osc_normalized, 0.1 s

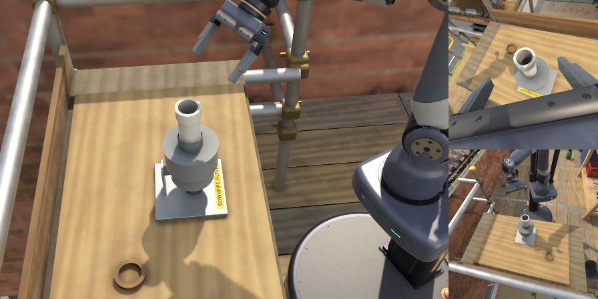R 441 -304 397, 74 13 -66, 17 -99 0, 110. Base. Camera 854 437 1098, -33 -56 -76, -86 50 0

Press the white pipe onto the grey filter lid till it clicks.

done
